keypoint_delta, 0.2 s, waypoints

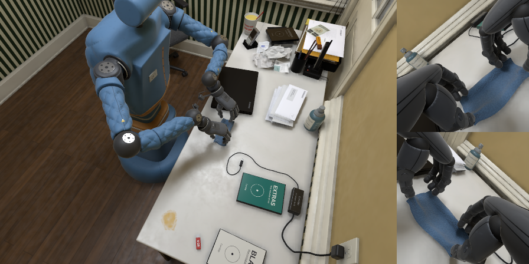R 96 982 650, 7 100 6, 100 -7 -1, 34, tips 17 22 124, 26 72 125, 6 72 124, -15 71 121. L 138 980 765, 4 100 -9, -87 8 48, 34, tips 17 -21 124, 26 -72 125, 6 -72 125, -15 -71 121. Camera 1025, 0 82 57, 100 0 0

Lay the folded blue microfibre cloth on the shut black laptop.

R520493496486500499496503498t500500500i500500500m500500500r500501500 L520494492492499505492503505t500500500i500500501m500500500r500498500
